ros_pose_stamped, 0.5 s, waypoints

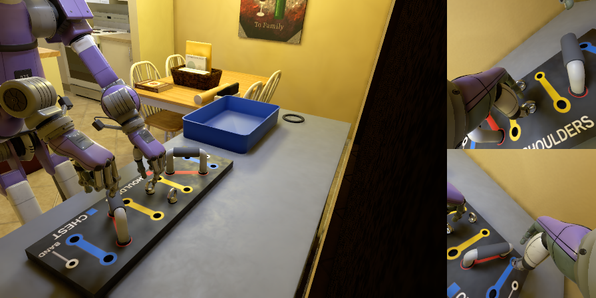R 577 -182 176, 0 0 -100, 97 26 0, 25, tips 15 19 125, 15 74 126, 6 44 75, -10 40 66. L 536 13 87, 0 0 -100, -100 1 0, 13, tips 15 -26 124, 15 -65 126, 6 -43 74, -10 -40 66. Base. Camera 1025 -504 545, -40 79 -46, 88 47 6
right_pose: {position: {x: 0.5775, y: -0.1824, z: 0.1760}, orientation: {x: 0.608, y: 0.794, z: -0.001, w: 0.003}}
right_gripper: {position: 0.0248}
right_thumb: {thumb_x: 0.0154, thumb_y: 0.0191, thumb_z: 0.1247}
right_index: {index_x: 0.0152, index_y: 0.0740, index_z: 0.1257}
right_middle: {middle_x: 0.0061, middle_y: 0.0438, middle_z: 0.0745}
right_ring: {ring_x: -0.0100, ring_y: 0.0402, ring_z: 0.0660}
left_pose: {position: {x: 0.5362, y: 0.0126, z: 0.0867}, orientation: {x: 0.705, y: -0.709, z: -0.003, w: 0.000}}
left_gripper: {position: 0.0129}
left_thumb: {thumb_x: 0.0153, thumb_y: -0.0262, thumb_z: 0.1242}
left_index: {index_x: 0.0155, index_y: -0.0647, index_z: 0.1256}
left_middle: {middle_x: 0.0063, middle_y: -0.0435, middle_z: 0.0740}
left_ring: {ring_x: -0.0100, ring_y: -0.0403, ring_z: 0.0660}
base: {forward: 0.0000, left: 0.0000, turn_left: 0.000}

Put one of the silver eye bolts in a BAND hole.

right_gripper: {position: 0.0246}
right_thumb: {thumb_x: 0.0154, thumb_y: 0.0192, thumb_z: 0.1248}
right_index: {index_x: 0.0150, index_y: 0.0738, index_z: 0.1256}
right_middle: {middle_x: 0.0061, middle_y: 0.0439, middle_z: 0.0746}
right_ring: {ring_x: -0.0100, ring_y: 0.0402, ring_z: 0.0654}
left_pose: {position: {x: 0.5362, y: 0.0128, z: 0.0733}, orientation: {x: 0.705, y: -0.709, z: -0.002, w: 0.000}}
left_gripper: {position: 0.0015}
left_thumb: {thumb_x: 0.0150, thumb_y: -0.0337, thumb_z: 0.1243}
left_index: {index_x: 0.0155, index_y: -0.0560, index_z: 0.1257}
left_middle: {middle_x: 0.0063, middle_y: -0.0437, middle_z: 0.0735}
left_ring: {ring_x: -0.0100, ring_y: -0.0405, ring_z: 0.0655}
